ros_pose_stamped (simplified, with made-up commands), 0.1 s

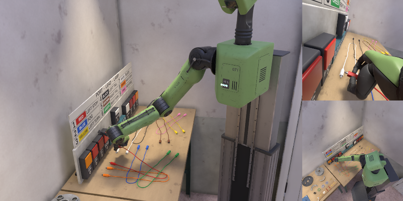R 303 -550 61, 1 -33 -95, -94 -32 10, 1, tips 18 36 105, 19 58 107, 6 45 65, -10 42 58. Base. Camera 1066 511 877, -64 -66 -39, -70 71 -4
pose: {position: {x: 0.3031, y: -0.5501, z: 0.0610}, orientation: {x: 0.805, y: -0.570, z: 0.099, w: 0.133}}
gripper: {position: 0.0007}
thumb: {thumb_x: 0.0176, thumb_y: 0.0357, thumb_z: 0.1052}
index: {index_x: 0.0190, index_y: 0.0583, index_z: 0.1070}
middle: {middle_x: 0.0064, middle_y: 0.0446, middle_z: 0.0651}
ring: {ring_x: -0.0099, ring_y: 0.0421, ring_z: 0.0580}
base: {forward: 0.0000, left: 0.0000, turn_left: 0.000}

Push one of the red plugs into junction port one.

pose: {position: {x: 0.2689, y: -0.5676, z: 0.0838}, orientation: {x: 0.856, y: -0.488, z: 0.065, w: 0.158}}
gripper: {position: 0.0000}
thumb: {thumb_x: 0.0191, thumb_y: 0.0486, thumb_z: 0.0983}
index: {index_x: 0.0209, index_y: 0.0473, index_z: 0.1010}
middle: {middle_x: 0.0064, middle_y: 0.0450, middle_z: 0.0634}
ring: {ring_x: -0.0099, ring_y: 0.0432, ring_z: 0.0564}
base: {forward: 0.0000, left: 0.0000, turn_left: -0.001}
